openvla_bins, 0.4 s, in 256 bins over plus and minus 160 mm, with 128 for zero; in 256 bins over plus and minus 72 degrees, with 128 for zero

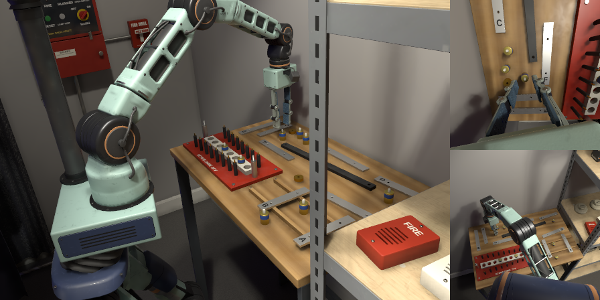R 190 -100 1319, 10 89 44, -75 35 -56, 38. Base. Camera 577, -10 -89 -44

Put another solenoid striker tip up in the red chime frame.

129 136 131 128 128 128 70 128 128 128
